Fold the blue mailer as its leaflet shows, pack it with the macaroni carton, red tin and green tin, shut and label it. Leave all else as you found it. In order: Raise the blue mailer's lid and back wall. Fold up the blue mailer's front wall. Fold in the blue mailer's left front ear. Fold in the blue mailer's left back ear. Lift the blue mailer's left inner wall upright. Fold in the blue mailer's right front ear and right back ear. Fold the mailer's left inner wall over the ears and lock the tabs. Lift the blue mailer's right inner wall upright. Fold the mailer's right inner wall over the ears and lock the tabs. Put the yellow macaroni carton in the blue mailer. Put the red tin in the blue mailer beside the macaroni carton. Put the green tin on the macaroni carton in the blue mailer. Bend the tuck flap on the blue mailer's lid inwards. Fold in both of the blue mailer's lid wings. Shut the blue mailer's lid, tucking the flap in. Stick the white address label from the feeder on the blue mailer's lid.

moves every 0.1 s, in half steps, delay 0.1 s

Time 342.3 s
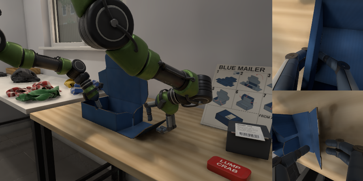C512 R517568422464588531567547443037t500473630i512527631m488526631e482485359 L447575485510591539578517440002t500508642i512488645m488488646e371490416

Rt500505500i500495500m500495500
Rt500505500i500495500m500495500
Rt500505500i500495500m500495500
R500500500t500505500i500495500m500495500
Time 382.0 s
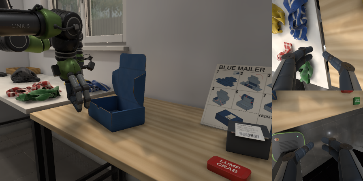C512 R458538386534590474558458430020t500481646i512518647m488518647e406480313 L410538537484590541551543425025t500522646i512479647m488479647e368488453

L496500502
hold
hold
hold
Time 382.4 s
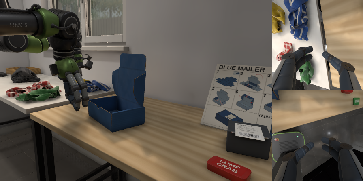C512 R457538387535590473557457430020t500481646i512518647m488518647e406480314 L409538538485590540551542425025t500522646i512479647m488479647e368488453

hold
hold
hold
R498504500 L498504500
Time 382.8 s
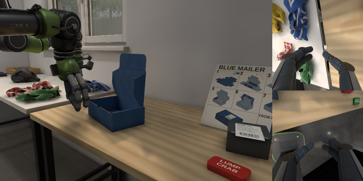C512 R457538386535590473557457430020t500481646i512518647m488518647e406480313 L409538538485590540551542425025t500522646i512479647m488479647e368488453

R498518498e500518500 L498518498e500518500
R500536498e500536500 L500534498e500536500
R500546498e500550500 L498544498e500550500
R500540498e500546500 L500540498e500546500
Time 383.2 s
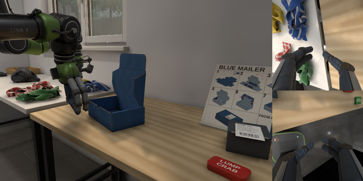C512 R457542386535590473557457430020t500481646i512518647m488518647e406482313 L409542538485590540551542425025t500522646i512479647m488479647e368491453

R498524500
hold
R498502498
L498500498
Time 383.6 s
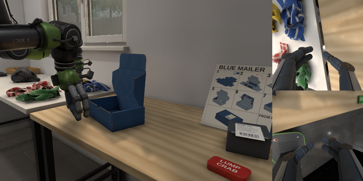C512 R457546387535590473557457430020t500481646i512518647m488518647e406488313 L409546538485590540551542425025t500522646i512479647m488479647e368496453

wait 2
R536504492504514498500t500497500i500503500m500503500 L507488472500498496500t500503500i500497500m500497500
R575508485508528496500t500488500i500511500m500511500 L520476447500494492500t500511500i500489500m500489500
R607510479510540494500t500481500i500519500m500519500 L533466433499492488500t500519500i500481500m500481500
R615510477512544495500t500476500i500524500m500525500 L545462438499490486500t500524500i500475500m500475500
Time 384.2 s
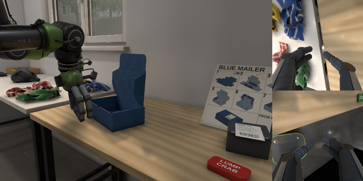C512 R462546386533590473553458426027t500477646i512522647m488521647e403488317 L410545535486590540552541426032t500525646i512476647m488476647e367497451

R617510475512546495500t500480500i500521500m500521500 L552464456499488484500
R617510475512546495500 L561468477499488482500
R619510477512544495500 L564478507497488482500
R617510477510544492500 L566484535499488484500
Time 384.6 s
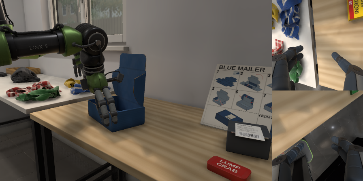C512 R481548382528592471531463412076t500453646i512546647m488546647e401492332 L419539527491592539560536429078t500548646i512453647m488453647e366497447

R617510477510544492500 L566492555499490484500
R617510475510544492500 L565498563499490486500
R617510475512544495500 L565502565499490486500
R615510475512544495500 L565506561499490486500
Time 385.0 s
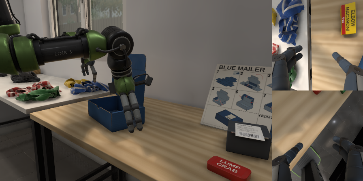C512 R501550379524593470506468405080t500451646i512548647m488548647e410496343 L430537534497593538568530433081t500549646i512451647m488451647e371496455

R615508475512544495500 L570510555499490486500
R615508475512544493500 L574516545501490484500
R617508475512546493500 L579524534501490484500
R617510475510546492500 L579534518501490484500
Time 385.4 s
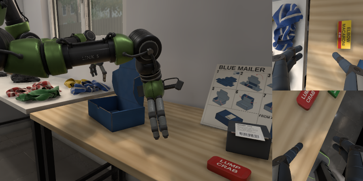C512 R520552375518594472481475405080t500451646i512548647m488548647e423498349 L442539544502593537574524437081t500549646i512451647m488451647e378492464

R617510477510544494500 L578540504499490486500
R615510477510544494500 L578544494499492486500
R615508477512544495500 L577546487501492486500
R615508475512544493500 L577546483501492486500
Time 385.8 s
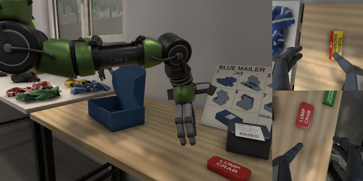C512 R537554372514595473459481411080t500451646i512548647m488548647e439497353 L454544546506593537578518441081t500549646i512451647m488451647e384490468

R615508475512544493500 L575548479501492486500
R609508477510542492500 L571544479499492488500
R577506483508530494500 L551532484498494490500
R540502490 L526516491
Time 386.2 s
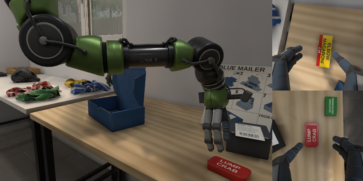C512 R559556367510597477435489425080t500451646i512548647m488548647e456493355 L469553543512592537583511445081t500549646i512451647m488451647e389488470

hold
hold
R496496500
R498498500500500500500
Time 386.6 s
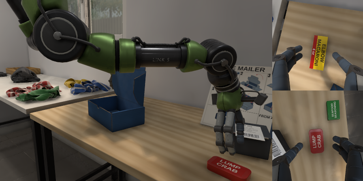C512 R565557366510597478429492430080t500451646i512548647m488548647e461491355 L473556542514592537584509446081t500549646i512451647m488451647e390487470

hold
hold
R496524502500502500500t500499500 L500518498494500510500t500502500i500499500m500499500
R494546504500504500500 L502536496489500518500
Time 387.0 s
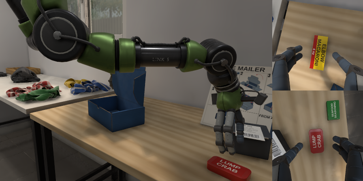C512 R565556366510597478429492430080t500451646i512548647m488548647e461491355 L472556542514592537584509446081t500549646i512451647m488451647e390487470

R494566506500506500500 L502552496485500521500
R496568504 L504558496485500521500
R498564502500504500500 L500562496489500516500
R498554500 L500560496
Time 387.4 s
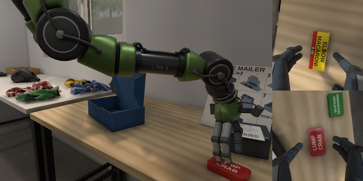C512 R564565367509597478428491432081t500450646i512548647m488548647e462490355 L473563542504595530583514445083t500551646i512451647m488451647e397482476

R498542500 L496552496
R496532500 L496540498498500500500
R496518500 L496524498
hold
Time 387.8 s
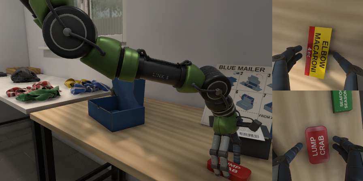C512 R564574367509597478427491432081t500450646i512548647m488548647e465489356 L473573541500596528582516445083t500551646i512451647m488451647e404475482

hold
hold
Rt500499500
Lt500501500
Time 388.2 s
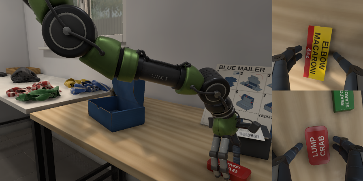C512 R564574367510597478427492432081t500450646i512548647m488548647e465489356 L473574542501596527582514445083t500551646i512451647m488451647e406472484

Rt500504500i500496500m500496500 Lt500495500i500504500m500504500
hold
Rt500504500i500496500 Li500504500m500504500
Rt500505500i500496500m500496500 Lt500495500i500504500m500504500
Rt500505500i500495500m500496500 Lt500494501i500504500m500504500
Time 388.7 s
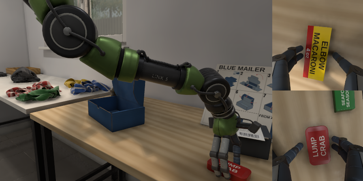C512 R564574367510597479427493432076t500452645i512545647m488545647e465489356 L473574541502596526582514444078t500549645i512454647m488454647e406472485

Rt500505500m500496500 Li500505500m500505500
Rt500505500i500495500m500495500 Li500505500m500505500
Rt500505500i500495500m500495500 Lt500495500i500505500m500505500
Rt500505501i500495500m500495500 Li500505500m500505500
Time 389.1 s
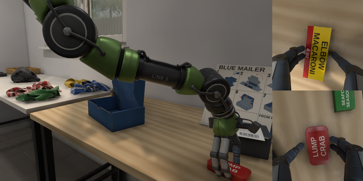C512 R564574367510597478427492432068t500455645i512540647m488540647e465489356 L473574541502596526582514445070t500546646i512459647m488459647e406472484

Rt500505501i500495500m500495500 Li500505500m500505500
Rt500505500i500495499m500495499 Lt500495500i500505500m500505500
Ri500495500m500494500 L494502498502500502500t500495500i500505500m500505500
Rt500505500i500495500m500495500 Lt500495500i500505500m500505500
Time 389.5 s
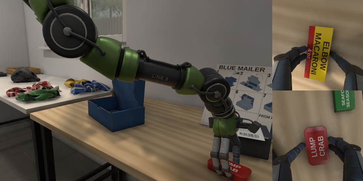C512 R564574367510597478427492432060t500458646i512534647m488535647e465489356 L473574542501596527582514445063t500544645i512464647m488464647e406472484

Rt500505500i500495500m500495500 Lt500495500i500505499m500505499
Rt500501500i500499500m500499500 Lt500495500i500506499m500506499
Rt500507499i500496499m500495499 Lt500499501i500501500m500501500
Rt500514498i500491498m500491498 Lt500492499i500504499m500504499
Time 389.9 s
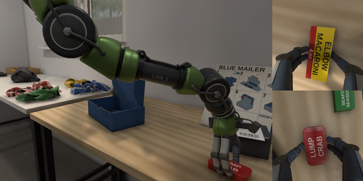C512 R564574367510597478427492432056t500459645i512531647m488532647e465489356 L473574542501596527582514445056t500542645i512469647m488469647e406472484

Rt500519497i500488497m500487497 Lt500486498i500509498m500509498
L494502498t500481497i500513497m500513497
Rt500518497i500487497m500486497
Li500514497m500514497
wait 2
R496486498 L494482498
R496466498 L494458498
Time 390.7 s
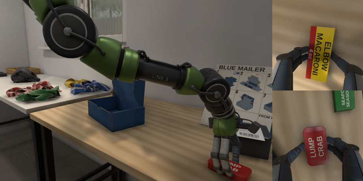C512 R564575367510597478427492432053t500461645i512530646m488531647e465489356 L473574542501596527582514445052t500539645i512470646m488470646e406472484

R498434498 L496418498
R496408500 L490386498
R488396505500494500500 L468372495500502500500
R479396511500488500500 L440378493500504500500
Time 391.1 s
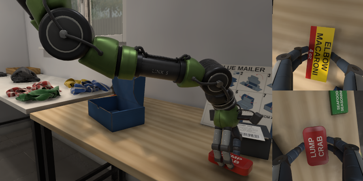C512 R564567367509597478427491432053t500461645i512530646m488531647e462490355 L473564541501596527582515445052t500539645i512470646m488470646e399480478

R465412520500478500500 L408404490500508500500
R457432526500472500500 L387428483500510500500
R446456534500466500500 L375452466500510502500
R442472535500462500500 L376464444500512502500
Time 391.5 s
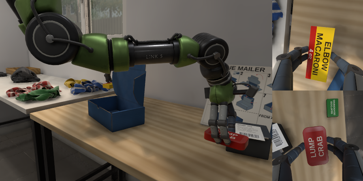C512 R560552370512597479434492425053t500461645i512530646m488531647e456493355 L461547540502596527580515442052t500539645i512470646m488470646e388488470

R438482537500460500500 L387476421500512502500
R438488537500460500500 L400486403500512500500
R438488537500460500500 L419494386500512500500
R438490537500460500500 L439500377500512500500
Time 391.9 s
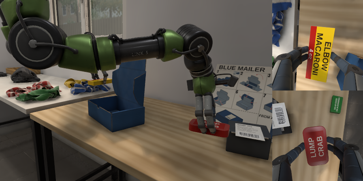C512 R550548376516597482452492413053t500461645i512530646m488531647e447495354 L442542529504596527576515437052t500539645i512470646m488470646e374495457

R438490537500460502500 L472502369500512502500
R438490537500460502500 L508504368498514502500
R440488537500460502500 L546506378498512500500
R438490539500458500500 L573508387498512500500
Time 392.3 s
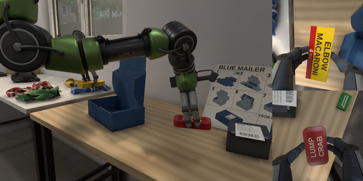C512 R540546383520597486473491404053t500461645i512530646m488531647e440497354 L436542508505596527571516432052t500539645i512470646m488470646e363498441

R438490539502458500500 L591508398500512500500
R438490537502460500500 L599508400500512500500
R438488537502460500500 L600508402498512498500
R438488537500460500500 L598512406498510498500
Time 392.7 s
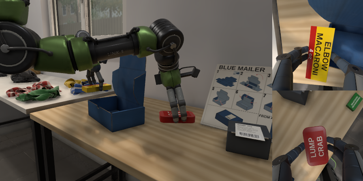C512 R531545388523597490494491401053t500461645i512530646m488531647e434497353 L447543492506596527567516427052t500539645i512470646m488470646e363498440

R438488537500460502500 L583536426498508498500
R438490537500460502500 L564564449500506498500
R438490537500460502500 L539590474
R438490537500460500500 L520602491
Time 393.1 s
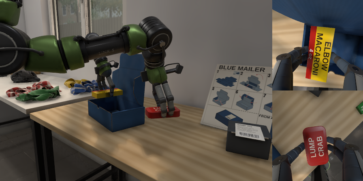C512 R520543396524597496520491402053t500461645i512530646m488531647e429498351 L464549477508596526563516424052t500539645i512470646m488470646e369497443

R438488539500460500500 L506604500
R438488539502460500500 L502598502
R438488537500460500500 L498578502
R442490535500462500500 L498556500
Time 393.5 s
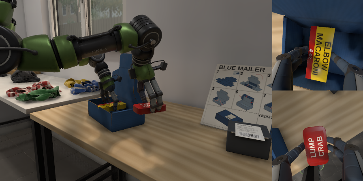C512 R510542402524597502542491410053t500461645i512530646m488531647e426498350 L467566476508596526562516423052t500539645i512470646m488470646e372497443

R457492524500472502500 L498530500
hold
L498502500
hold
